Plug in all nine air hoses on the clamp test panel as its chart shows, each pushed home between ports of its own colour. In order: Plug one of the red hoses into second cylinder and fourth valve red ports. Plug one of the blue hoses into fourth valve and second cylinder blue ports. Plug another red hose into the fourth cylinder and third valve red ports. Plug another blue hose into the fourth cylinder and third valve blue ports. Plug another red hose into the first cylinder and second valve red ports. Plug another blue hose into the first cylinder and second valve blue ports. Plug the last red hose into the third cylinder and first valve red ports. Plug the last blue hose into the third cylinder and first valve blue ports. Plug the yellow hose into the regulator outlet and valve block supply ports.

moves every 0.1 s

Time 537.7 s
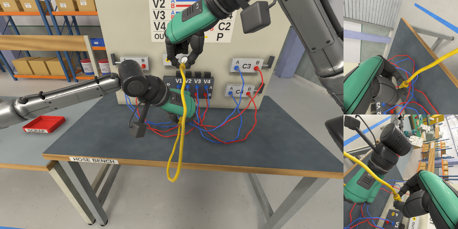C532 R506524343505583555400500509001t516537624i515560625m507545562r490543555l478542551e582540294 L507569343503583555400500505003t514466625i516443625m506454561r490456555l478458550e405540287 E500528

Rt504517494m500501500 L500500500t505482494i503516494
Rt503517494i503484494
Rt502517494m500500501
R500499499
hold
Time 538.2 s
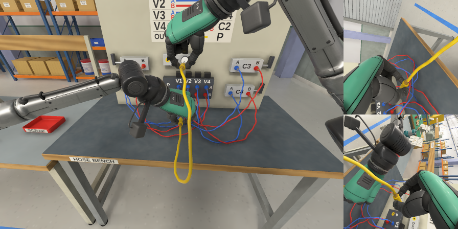C532 R506524343505583555400500509002t517536624i516560625m507546562r490544555l478542551e582540293 L507569342503583555400500505003t516466625i516442625m506454562r490456555l478458550e405540287 E500528

hold
hold
hold
B502501500
Rt501518494r500499500 B507503499
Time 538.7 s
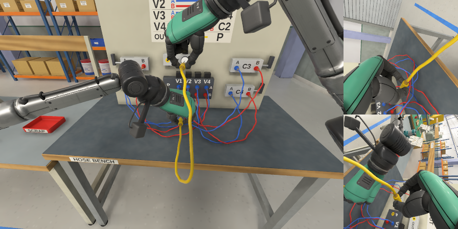C532 R506523343505583555400500509002t517536624i516560625m507546562r490544555l478542551e582540294 L507569343503583555400500505003t516466625i516442625m506454562r490456555l478458550e405540287 E500528

Lt502482494 B512505498
B516507497
B521509496
B525511496
B529512495
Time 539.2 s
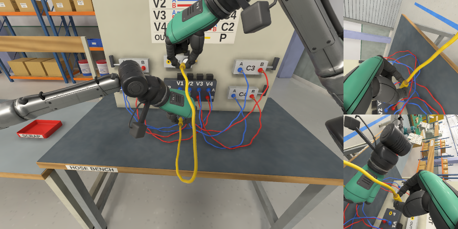C532 R506524343505583555400500509002t515536625i516560625m507546562r490543555l478542551e582540292 L507569343503583555400500505003t515466625i516442625m506454562r490456555l478458550e406540286 E500528

B532514495
B535515494
B537516494
B539516493
B540517493
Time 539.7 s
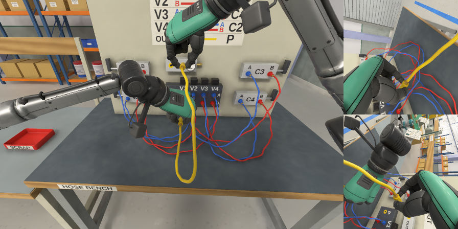C532 R506524343505583555400500509002t515536625i516560625m507546562r490543555l478542551e583540292 L507569342503583555400500505003t515466625i516442625m506454562r490456555l478458550e406540285 E500528

B540517493
Lt501482494i503517493 B539517494
B539517494
B537516494
B535515494
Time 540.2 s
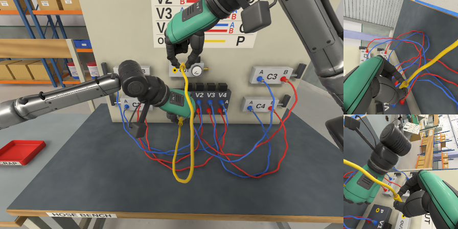C533 R506524343505583555400500509002t515536625i516560625m507546562r490543555l478542551e583540291 L507569342503584555400500505003t514466625i516443625m506454562r490456555l478458550e406540285 E500528

B532513494
B529512495
Rt501517494i502483494 B525511496
B521509496
B517507497
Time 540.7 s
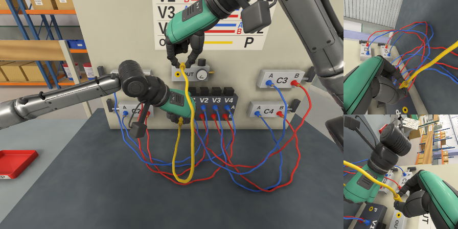C533 R506524343505583555400500509002t514536624i515560625m507546562r490543555l478542551e582540293 L507569342503584555400500505003t514466625i516443625m506454562r490456555l478458550e406540287 E500528

B512505498
B507503499
hold
hold
hold
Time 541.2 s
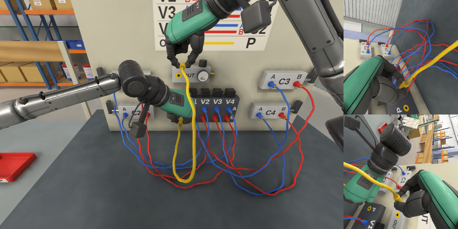C532 R506524343505583555400500509002t514536624i515560625m507546562r490543555l478542551e582540294 L507569343503583555400500505003t514466625i516443625m506454562r490456555l478458550e405540287 E500528

hold
hold
R500507512 L500507512
R500514523500499500500 L500514524500499500500
R500522535500498500500 L500522535500498500500t504480493i503518493
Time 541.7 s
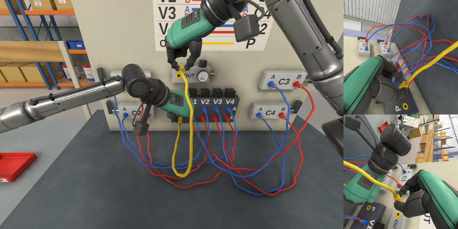C532 R506528349505583555400501508002t514536624i515560625m507546562r490543555l478542551e581541294 L507573349502583555400500505003t514466625i516443625m506454562r490456555l478458550e407542288 E500528

R501526543500497500500t503521492i504479491 L500526542500497500500t504476491i504521491
R501529546500497500500t504524490i505476489 L500529546500496500500t505473489i505525488
R501528545500497501500t504528488i505472487 L500528545t505469487i506528486
R500524541501497501500t505531485i506470485 L500524540501497500500t506466484i507531483e523508509
R500520536501497500500t506534482i507467482 L501519536501497500500t506463481i507534480e522506507
